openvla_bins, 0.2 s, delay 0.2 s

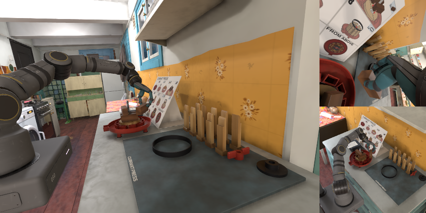R -72 -7 755, -4 99 -12, 94 0 -34, 21, tips 12 21 104, 17 54 105, 3 55 105. Base. Camera 282, -8 -98 -20

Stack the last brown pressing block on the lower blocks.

114 124 147 125 88 119 19 128 128 128 128 128 128 128 128 128 128 128 128
